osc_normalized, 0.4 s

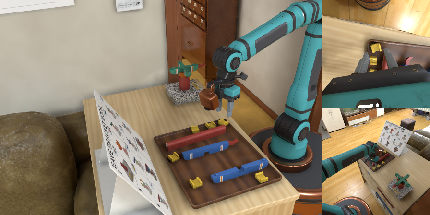R 524 113 75, 0 0 -100, -35 94 0, 44. Camera 1067 1052 764, -24 -82 -53, -95 32 -6

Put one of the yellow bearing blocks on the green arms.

[0.003, -0.001, -0.191, 0.000, 0.001, 0.014, 0.20]
